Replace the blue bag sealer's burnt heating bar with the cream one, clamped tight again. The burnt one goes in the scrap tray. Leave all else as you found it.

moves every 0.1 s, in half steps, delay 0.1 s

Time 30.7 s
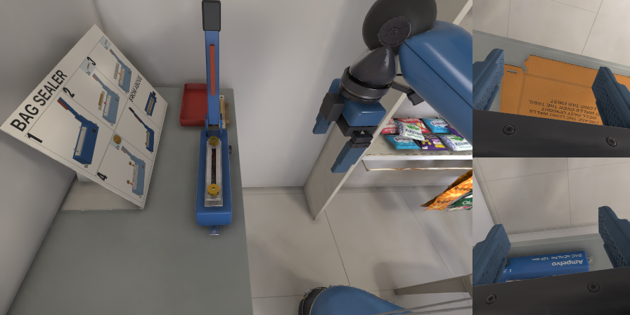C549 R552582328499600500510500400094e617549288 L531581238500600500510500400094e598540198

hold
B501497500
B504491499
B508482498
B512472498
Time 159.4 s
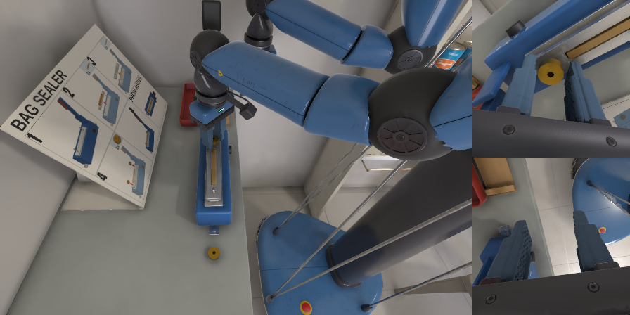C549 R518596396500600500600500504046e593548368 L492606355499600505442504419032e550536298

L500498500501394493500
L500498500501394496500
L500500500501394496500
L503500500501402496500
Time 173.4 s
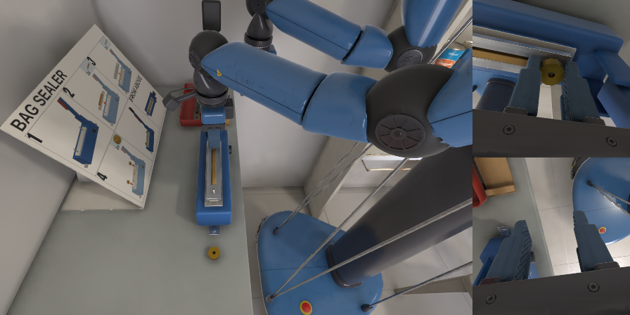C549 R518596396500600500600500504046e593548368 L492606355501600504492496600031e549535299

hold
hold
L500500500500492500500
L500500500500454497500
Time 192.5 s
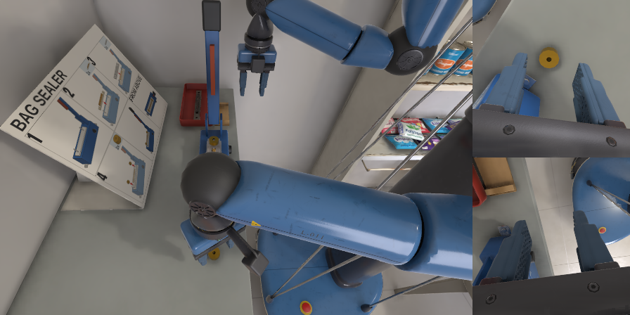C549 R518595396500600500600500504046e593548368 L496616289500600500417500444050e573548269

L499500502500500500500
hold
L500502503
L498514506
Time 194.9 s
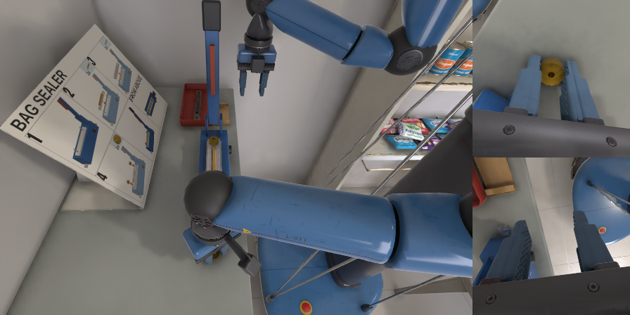C549 R518596396500600500600500504046e593548368 L495627292500600500417500444024e569548270

L501416511500456500500
L500412518500434500500
L500420528501424498500
L498432537501422498500
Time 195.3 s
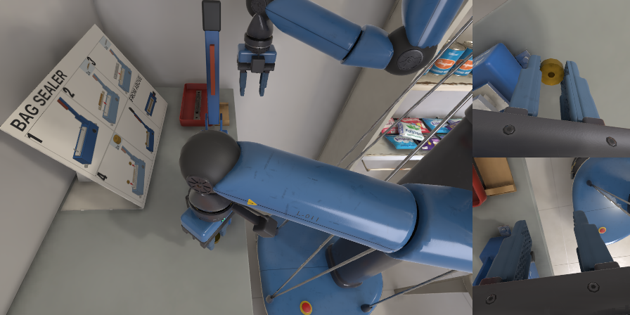C549 R518595396500600500600500504046e593548368 L495607296499600500451500413024e571548270

L496446549500422500500
L495462559500422500500
L495480571501422498500
L495494577501426498500
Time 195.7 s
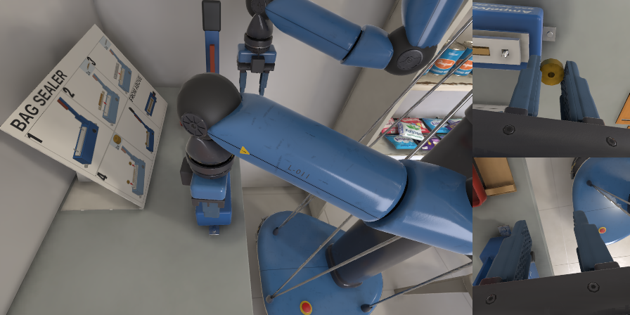C549 R518595396500600500600500504046e593548368 L494598309500600499508500400024e566547274

L497514560500444500500
L498528537502466501500
L500522516502484501500
hold
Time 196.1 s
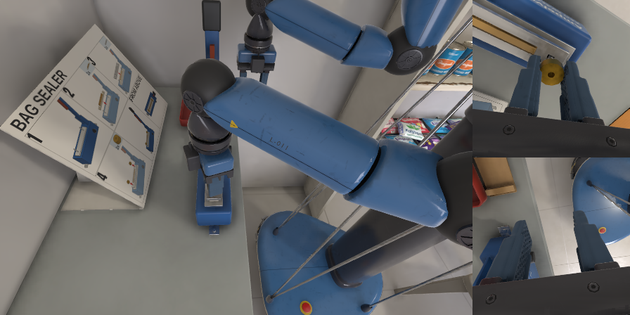C549 R518596396500600500600500504046e593548368 L494603318500600499537499407024e563546278

L501500498
hold
hold
L500502500
L500504500
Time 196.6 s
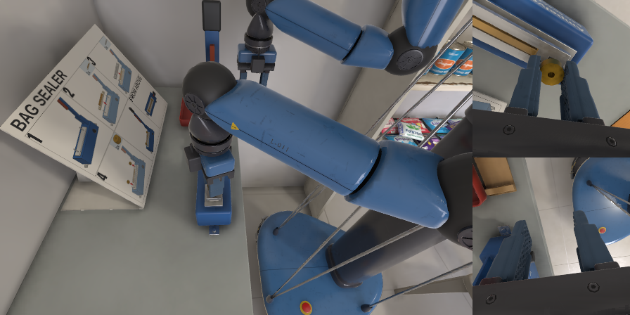C549 R518595396500600500600500504046e593548368 L494603318500600500537500407024e563546278

L500508500
L500510500
L500510500
L500508500
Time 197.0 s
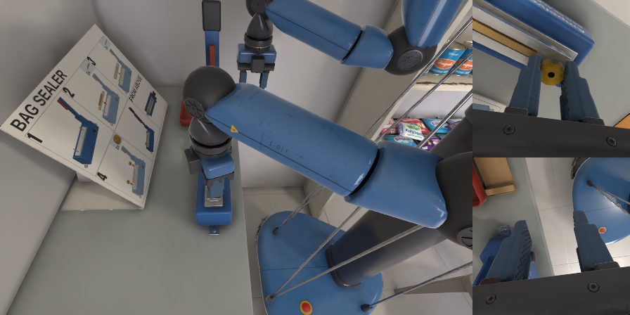C549 R518596396500600500600500504046e593548368 L494605318500600500537500407024e563546278

hold
L500502500
hold
hold
L500502500500546500500
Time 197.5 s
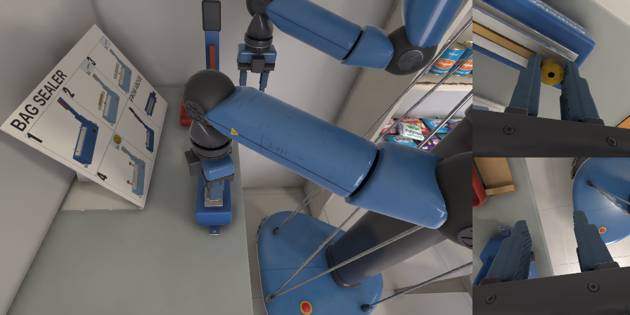C549 R518595396500600500600500504046e593548368 L494605318500600499537500407024e563546278

L500502500500590500500
L500502500500606500500
L500502500500608500500
L500502500500608500500
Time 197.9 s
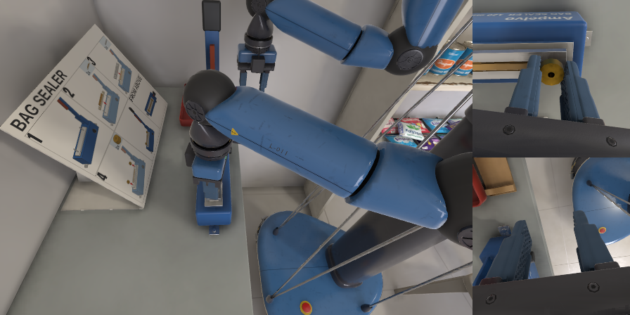C549 R518595396500600500600500504046e593548368 L494605318499600500474500403024e563546278

L500502500500608500500
L500502500500608500500
L500502500498608499500
L500502500498608499500
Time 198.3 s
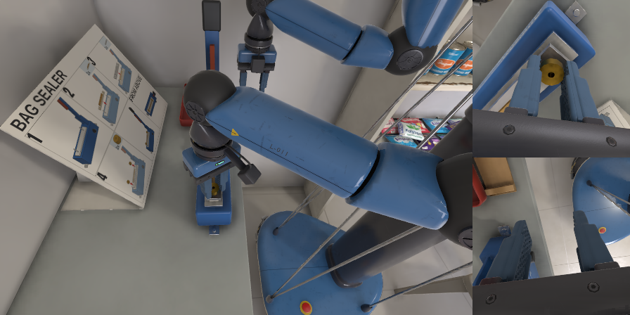C549 R518595396500600500600500504046e593548368 L494605318500600500408500462024e563546278

L500502500500608500500
L500502500500608500500
L500502500500608500500
L500502500500608500500
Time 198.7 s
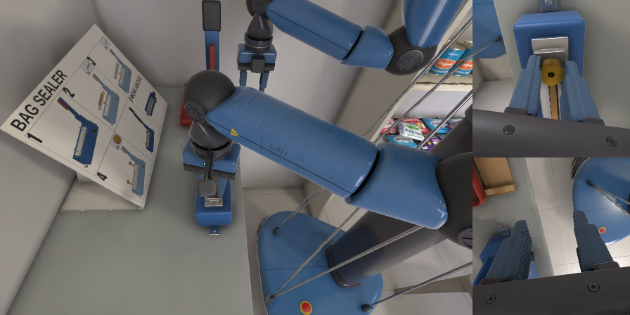C549 R518595396500600500600500504046e593548368 L494606318500600500405500531024e563546278

L500504500500600500514
L500504500500564500508
hold
hold
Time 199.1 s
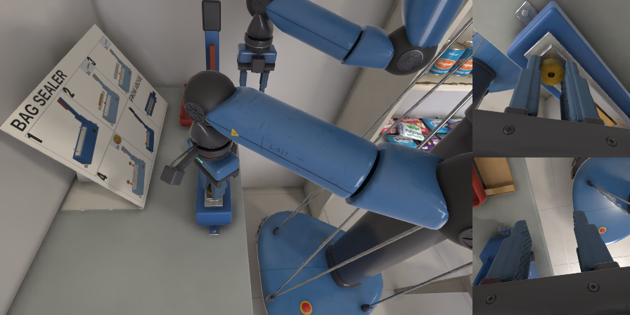C549 R518595396500600500600500504046e593548368 L494606318500600500438500578024e563546278

hold
hold
L500498500500494500500
L500498500500456500500
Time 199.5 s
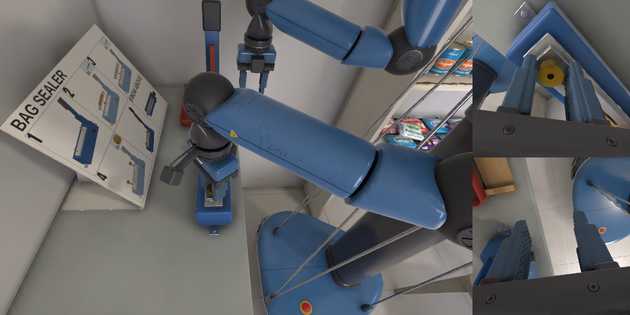C549 R518596396500600500600500504046e593548368 L494606318500600500438500578032e563546278

L500498500500416500500
L500500500500398500500
L500500500500396500500
L500500500500396500500
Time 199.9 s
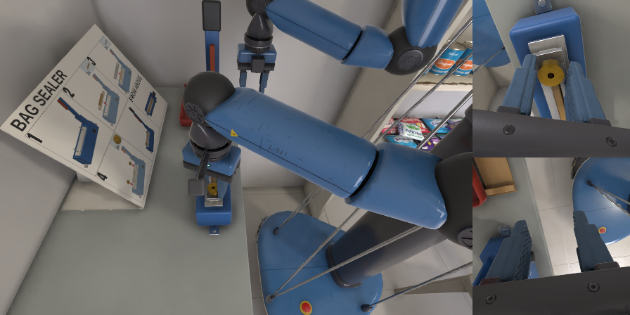C549 R518595396500600500600500504046e593548368 L494606318500600500404500527032e563546278

L500498500500394500500
L500498500500394500500
L500498500500394500500
L500500500500396500500
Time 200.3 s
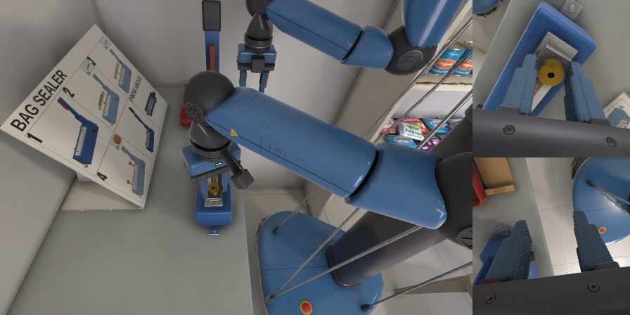C549 R518595396500600500600500504046e593548368 L494606318500600500414500449032e563546278

L500500500500396500500
L500500500500394500500
L500500500500394500500
L501498498500396500500
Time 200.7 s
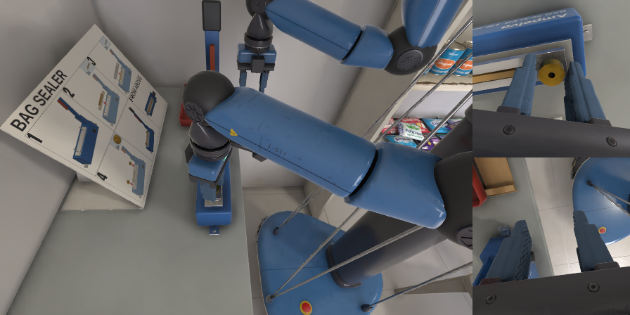C549 R518595396500600500600500504046e593548368 L494606318500600500477500403032e563546278

L501498498500396500500
L500500500502394501500
L500500500502394501500
L500500500500396500500
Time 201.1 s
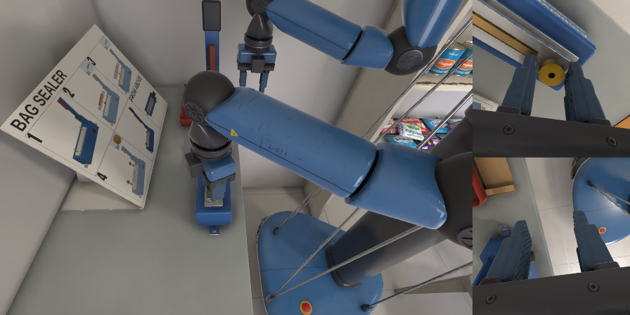C549 R518595396500600500600500504046e593548368 L494606318500600500554500416032e563546278

L500500500500396500500
L500498500500394500500
L500498500500394500500
L500500500500396500500
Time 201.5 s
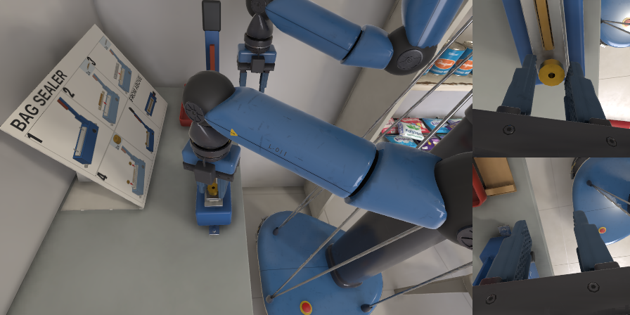C549 R518596396500600500600500504046e593548368 L494606318500600500598500481032e563546278

L500500500500396500500
L500498500500394500500
L500498500500402500500
L500500500500440500500
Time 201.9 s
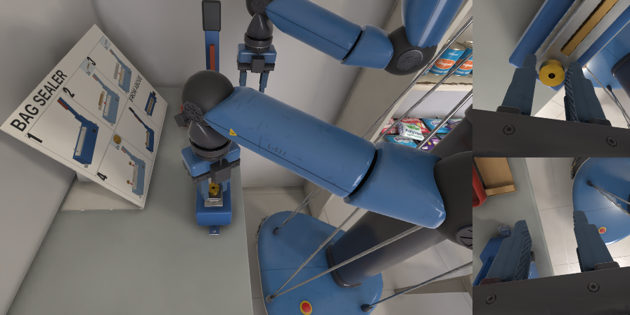C549 R518595396500600500600500504046e593548368 L494606318500600500577500563032e563546278

hold
hold
L502500501499500502468
hold
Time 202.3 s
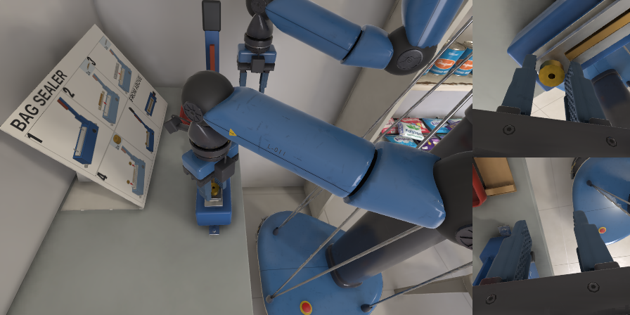C549 R518596396500600500600500504046e593548368 L494606318500600499571500570032e563546278

hold
hold
hold
hold
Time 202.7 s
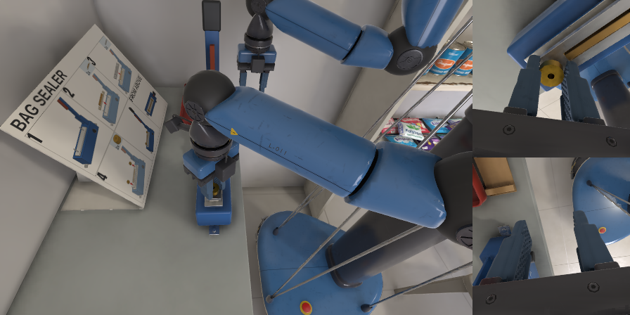C549 R518596396500600500600500504046e593548368 L494606318500600499571501570024e563546278

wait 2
L501498498501544498500
L501498498501590498500
L500500500500604500500
L500500500500604500500
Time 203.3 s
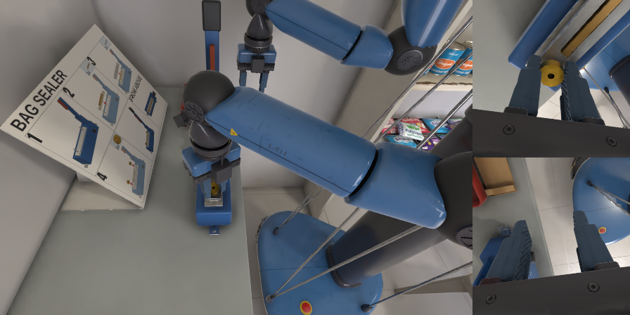C549 R518596396500600500600500504046e593548368 L494606318500600500590500543024e563546278

L500500500500604500500
L500500500500606500500
L500500500500606500500
L498500499500604500500
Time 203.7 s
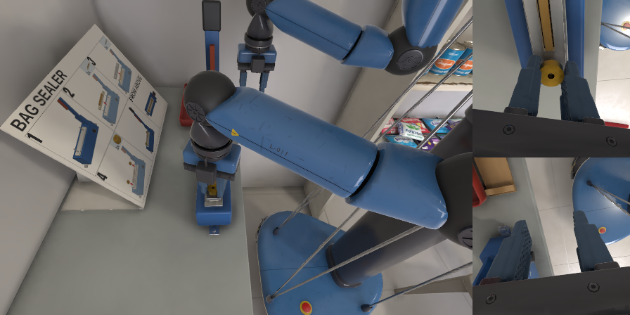C549 R518595396500600500600500504046e593548368 L494606318499600500594500465024e563546278

L498500499498604499500
L498500499498606499500
L498500499500606500500
L498500499500604500500
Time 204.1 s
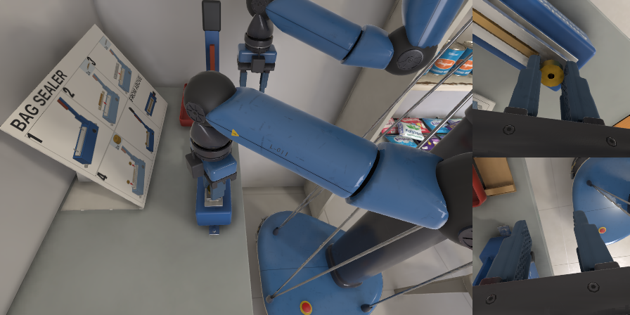C549 R518595396500600500600500504046e593548368 L494606318500600500540500408024e563546278

L498500499498604499500
L497500500498606499500
L499500502500606500500
L499500502500606500500
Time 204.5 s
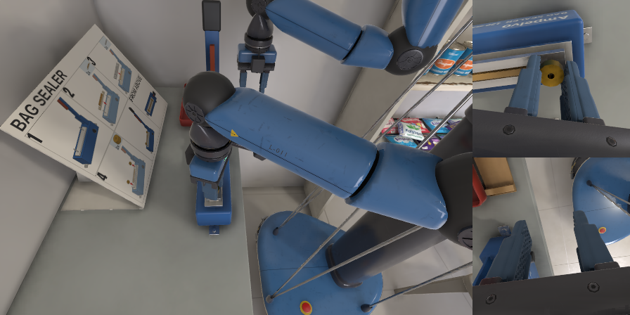C549 R518595396500600500600500504046e593548368 L494606318500600500452500412024e563546278

L499500502500606500500
L499500502500604500500
L499500502500604500500
L499500502500606500500
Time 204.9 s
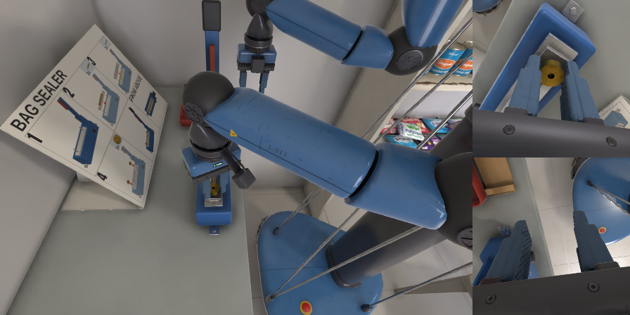C549 R518595396500600500600500504046e593548368 L494606318500600500407500464024e563546278

L499500502500606500500
L499500502500606500500
L500500500500604500500
L500500500500598500515
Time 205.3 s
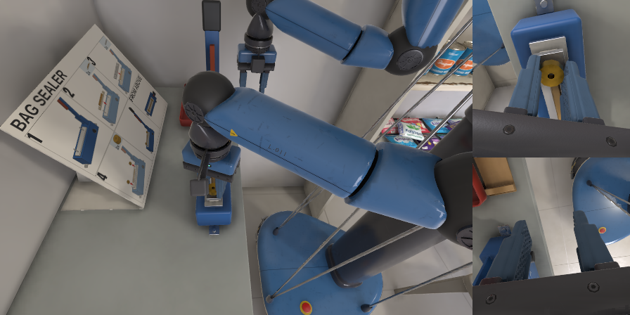C549 R518595396500600500600500504046e593548368 L494606318500600499409500542024e563546278

L500500500500562500507
hold
hold
hold
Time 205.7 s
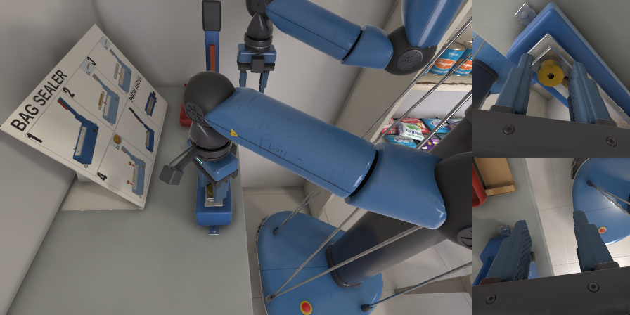C549 R518596396500600500600500504046e593548368 L494606318500600500438500579032e563546278

hold
L502500501500492500500
L502500501500456500500
L500500500500416500500
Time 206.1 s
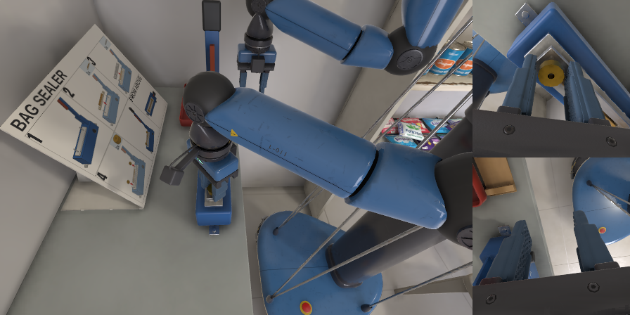C549 R518595396500600500600500504046e593548368 L494606318500600500433500574031e563546278

L500498500500398500500
L500498500500396500500
L500500500500396500500
L500500500500394500500
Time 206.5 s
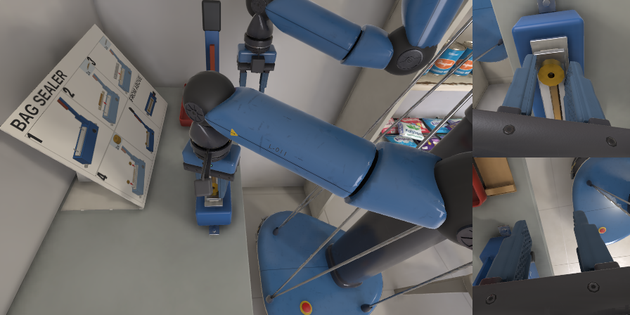C549 R518595396500600500600500504046e593548368 L494606318500600500400500507031e563546278

L500500500502394501500
L500498500502396501500
L500500500500396500500
L500500500500394500500
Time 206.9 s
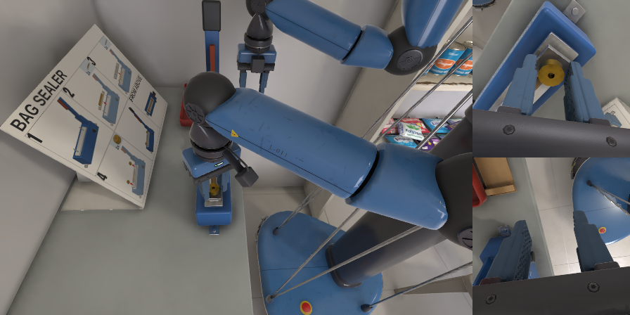C549 R518596396500600500600500504046e593548368 L494606318500600500419500441031e563546278

L500500500500394500500
L500500500500396500500
L500500500500396500500
L500498500500394500500
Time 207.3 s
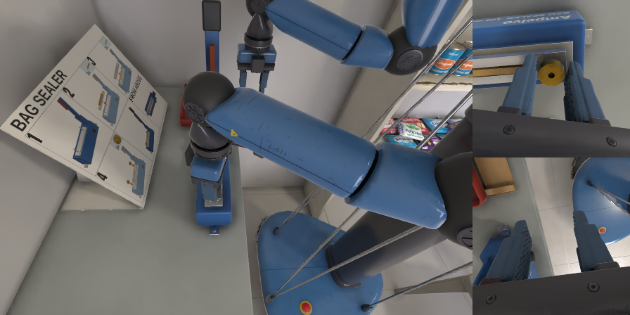C549 R518596396500600500600500504046e593548368 L494606318500600500487500401031e563546278

L500498500500394500500
L500500500502396501500
L500500500502396501500
L501500498500394500500
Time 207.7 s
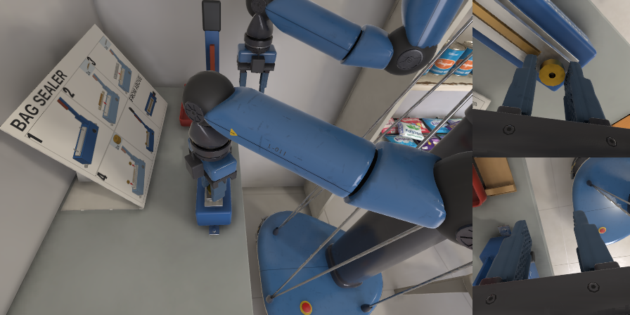C549 R518596396500600500600500504046e593548368 L494606318500600500570500428031e563546278

L500498500500394500500
L500500500500396500500
L500500500500396500500
L500500500500394500500
